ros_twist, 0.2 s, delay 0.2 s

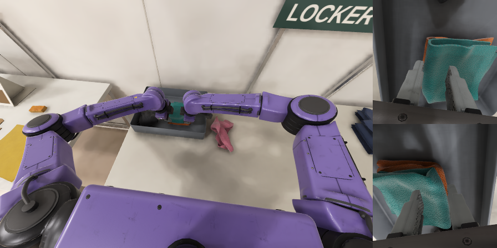R 519 50 919, 29 14 -95, -96 1 -30, 37. L 519 152 919, 29 -14 -94, 95 -1 30, 34. Base. Head 7 57. Camera 120 9 1484, 54 7 -84, 12 -99 0

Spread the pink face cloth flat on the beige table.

right_twist: {linear: {x: -0.053, y: -0.059, z: 0.128}, angular: {x: -0.01, y: 0.33, z: 0.00}}
right_gripper: {position: 0.037}
left_twist: {linear: {x: -0.050, y: 0.061, z: 0.128}, angular: {x: -0.02, y: 0.33, z: 0.00}}
left_gripper: {position: 0.034}
cmd_vel: {linear: {x: 0.000, y: 0.000}, angular: {z: 0.00}}
head: {pan: 0.00, tilt: 0.00}
